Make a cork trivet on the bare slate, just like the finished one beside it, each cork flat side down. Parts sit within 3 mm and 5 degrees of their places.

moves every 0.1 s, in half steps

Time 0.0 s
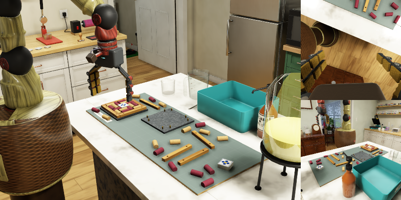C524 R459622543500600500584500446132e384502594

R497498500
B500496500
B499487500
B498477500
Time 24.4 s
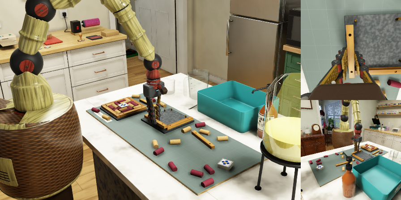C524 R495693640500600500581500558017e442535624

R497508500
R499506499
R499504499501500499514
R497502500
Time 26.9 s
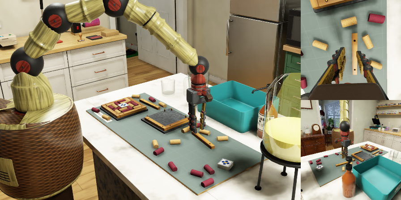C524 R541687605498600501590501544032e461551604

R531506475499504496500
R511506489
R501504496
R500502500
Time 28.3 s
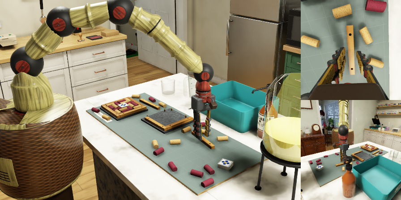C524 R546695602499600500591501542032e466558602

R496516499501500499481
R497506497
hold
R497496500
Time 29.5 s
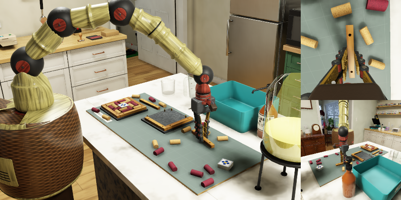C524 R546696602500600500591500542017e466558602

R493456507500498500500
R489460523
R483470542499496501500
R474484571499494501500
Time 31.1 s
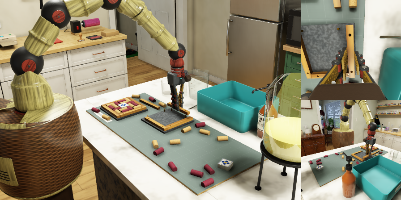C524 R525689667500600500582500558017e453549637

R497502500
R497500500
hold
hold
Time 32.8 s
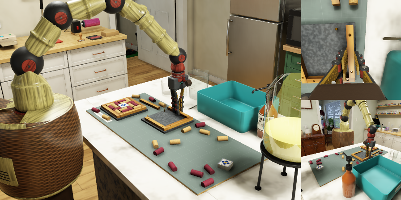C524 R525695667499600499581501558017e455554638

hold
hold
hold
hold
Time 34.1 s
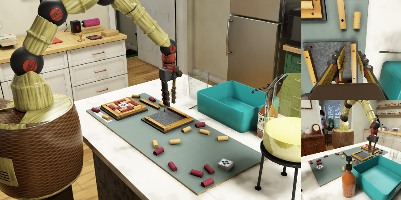C524 R513687679500600499581500559032e446545644

R402496594500496500500
R407496588501496501500
R423498573501496501500
R442504555
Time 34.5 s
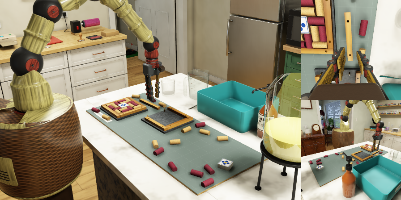C524 R493687699500600499579500562032e436542654

R466506531
R483508514
R494506503
R499504499
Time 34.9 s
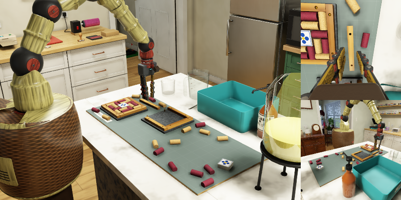C524 R488689704500600499579501562032e434543657

hold
hold
hold
R499506499501498499500
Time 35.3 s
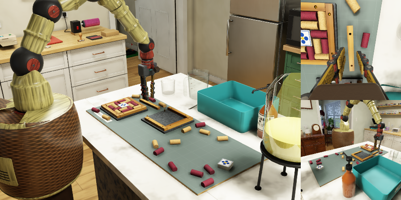C524 R489689703500600500578500562032e434543657

R499516499
R499524499
R499528499
R496526499
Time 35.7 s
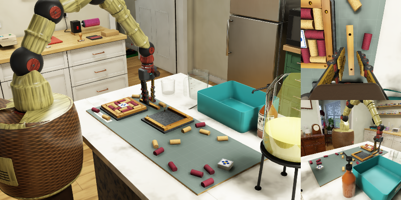C524 R489696703500600500578500563032e436547658

R497516500501500499481
R499506499
R497502497
hold
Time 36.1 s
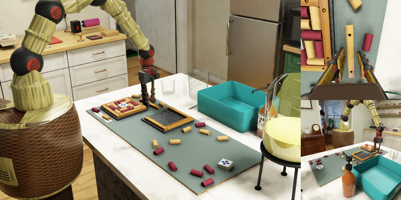C524 R489698703500600500578499563032e437549659

hold
hold
hold
hold
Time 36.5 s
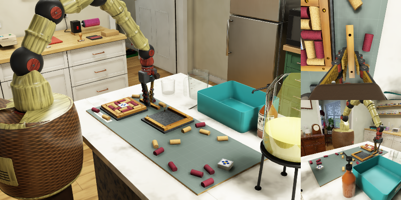C524 R489698703500600500578499563018e437549659

hold
R499486499
R497474497
R497462497500502500500
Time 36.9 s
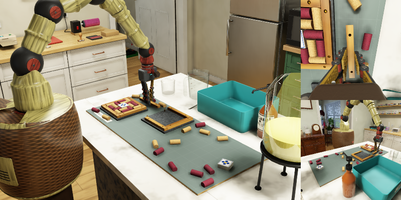C524 R489695703500600500578499562017e436547658

R497458494499506501500
R502460487500516500500
R504470476500530500500
R507482462500550500500
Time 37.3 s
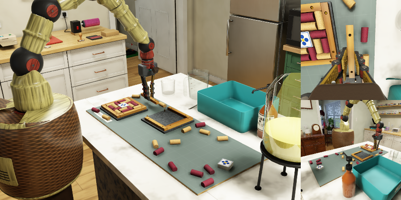C524 R490688700501600500588499548017e434542655

R510492448499568501500
R512496438500580500500
R513496434500586500500
R512498432500588500500
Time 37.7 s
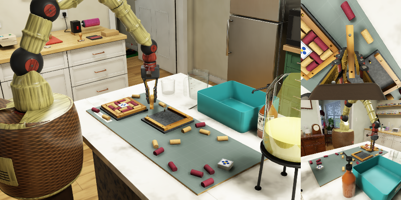C524 R493688686500600501599500488017e436539648

R513496434500588500500
R512496435499586501500
R512496441499582501500
R507500451499566499500
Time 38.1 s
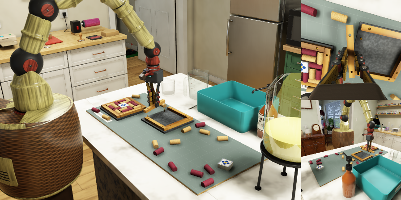C524 R496688673500600501573501432017e438537641

R503502463499548499500
R502506479500530500500
R499508490500514500500
R499506496499506499500
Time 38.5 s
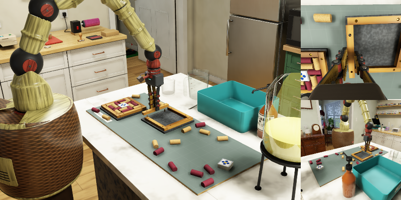C524 R496690669500600500559501419017e439538638

R499502499
hold
hold
hold
R497498500
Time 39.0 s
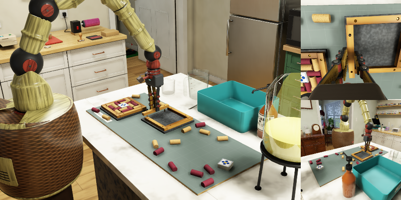C524 R497690668500600500558500419017e439538639

R497502500501500501500
R496504499
R499504499
R499506499
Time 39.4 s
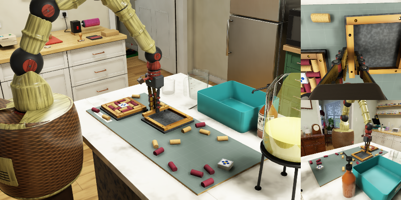C524 R497692668499600500558501418017e440539639

R499506499
R499508499
R497508500
R496506499500498500514
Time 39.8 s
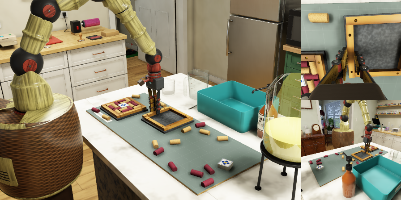C524 R497695669499600500558501419017e442541639

R496502499
R496500499500500500500
hold
hold
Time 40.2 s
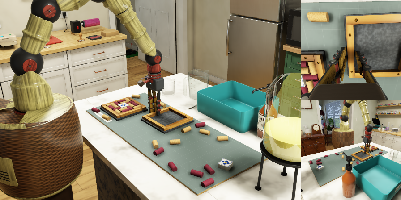C524 R497695668499600500558501419031e442542639

hold
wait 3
R497488500
R497478500500500500525
R497466508
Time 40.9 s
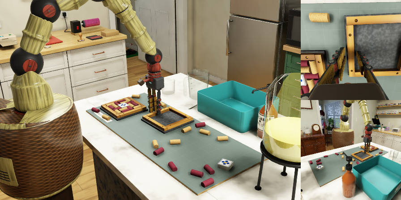C524 R497693669499600500558501419032e441540639

R494462523500502500500
R493466549500504500500
R491474576500506500500
R488486605500508500500
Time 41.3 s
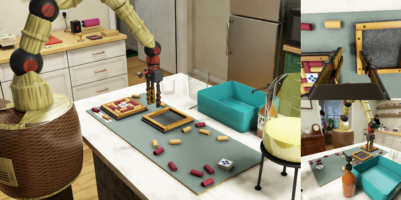C524 R496687679499600500556501417051e438538643

R486494623500508500500
R486498626500508500500
R486498620501508499500
R488498599501508499500
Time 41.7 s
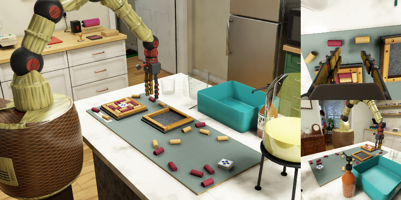C524 R494687706500600499551500414057e436544657

R490500572
R493504541503502500500
R496508518503502500500
R500506506
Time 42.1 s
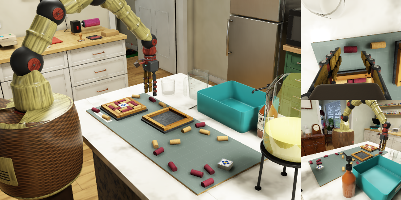C524 R492688717500600499548500412057e435549663

R500504500
hold
hold
hold
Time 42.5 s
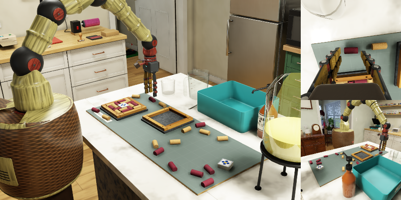C524 R493689717500600500548500412057e435550664

R497508497
R499520496
R499524496
R499518499500500500484
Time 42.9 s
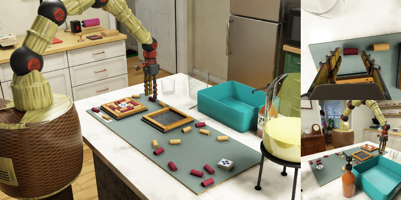C524 R493693717500600500548500412057e437552665

R497510500
R497504500
hold
hold
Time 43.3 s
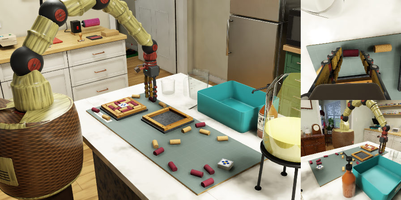C524 R493695717499600500548500412047e437553665

hold
hold
hold
hold
R497484497
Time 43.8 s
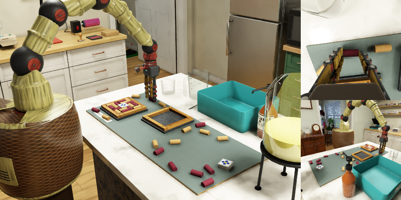C524 R493695717499600500548500412044e437553665

R497472497
R500458497
R501454493
R509456477
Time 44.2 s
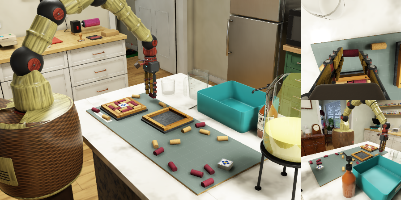C524 R493688716500600500548500412044e435548663

R520468458500498500500
R536480434500496500500
R547492411500496500500
R556498394500494500500
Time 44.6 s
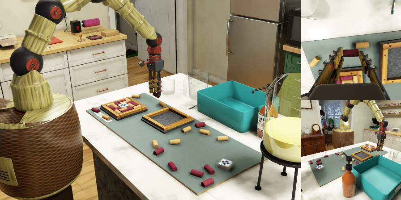C524 R500684703500600501550501414044e438544655

R560498387499494499500
R560498384497494500500
R559496386497494500500
R557496390499494499500
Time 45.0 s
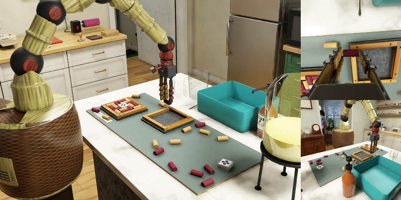C524 R514684678499600500554501416044e446544642

R553496397499494499500
R543498415499494499500
R530502437499496499500
R517506463
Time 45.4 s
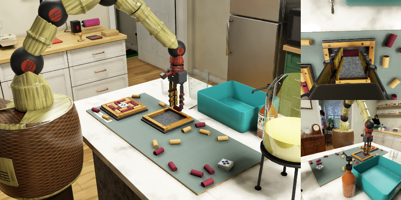C524 R524685659499600501558501418044e451545632

R507508484
R500506494
R497502497
hold
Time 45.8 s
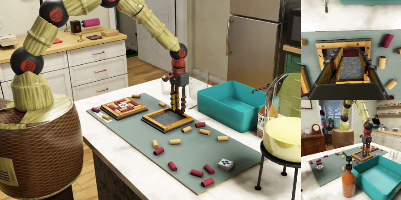C524 R525687657500600500558500418044e452546631

hold
R497496500
hold
hold
hold
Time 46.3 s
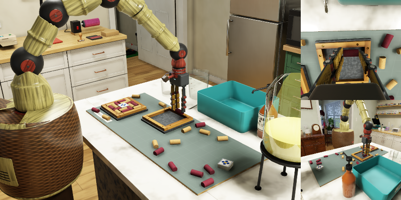C524 R525687657500600500558500418044e452546631

R497500500500498500500
R496504501
R496506501
R496508499
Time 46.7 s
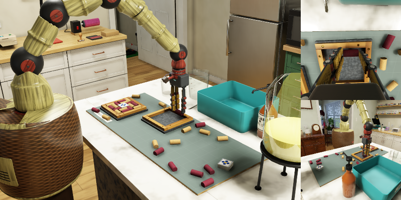C524 R525688657499600500558500419044e453547632

R496508499
R496508499
R497506500
R497508500
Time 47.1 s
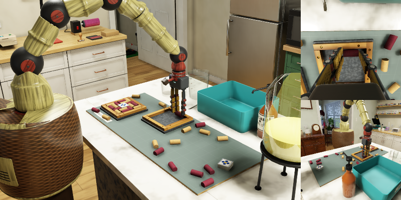C524 R525691657499600500558500419044e454549632

R497506500
R499504499500500500512
R499502499
hold
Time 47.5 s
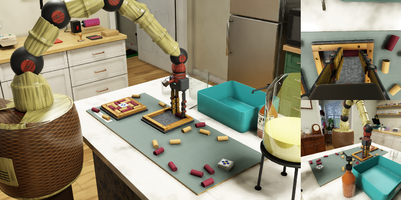C524 R525693657499600500558500419044e455550632

hold
hold
hold
hold
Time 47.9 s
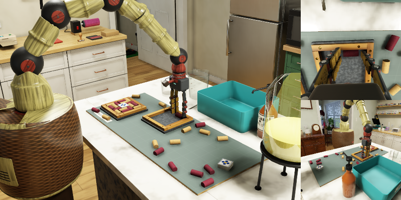C524 R525693657499600500558500419056e455550632

hold
hold
R497490500
R497484497
R501476490500498497500
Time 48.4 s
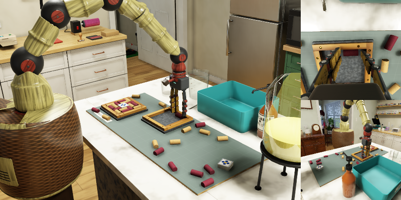C524 R526691657499600500559500419056e454550632

R509472480501494499500
R523474461500490500500
R539482437499488501500
R552490413500484500500
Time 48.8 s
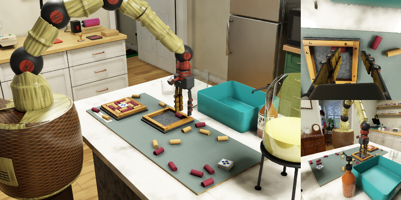C524 R532687647499600500565500424056e456548627

R562492400500480500500
R563496396500478500500
R560496401499478499500
R547498420499484499500
